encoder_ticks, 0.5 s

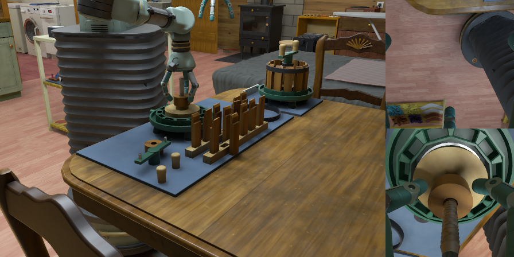R joints 97 67 -111 123 -124 91 63, 386 -334 833, 1 -1 -100, -84 54 -1, 62, tips 0 -39 147, 34 20 147, -34 19 147. L joints 118 44 -99 116 -103 111 -56, 413 197 1044, 0 0 -100, 0 -100 0, 142, tips 0 82 147, 71 -41 147, -71 -41 147. Torso joints 309. Base. Camera 664 -1477 1186, -19 91 -37, 98 20 -1
3147,2806,780,3453,636,3081,2768,62,0,-39,147,34,20,147,-34,19,147,3396,2549,920,3367,875,3310,1416,142,0,82,147,71,-41,147,-71,-41,147,309,0,0,2048

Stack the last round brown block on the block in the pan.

3226,2816,807,3465,678,3169,2718,63,0,-39,147,35,20,147,-34,20,147,3396,2550,920,3367,875,3310,1416,142,0,82,147,71,-41,147,-71,-41,147,309,0,0,2048
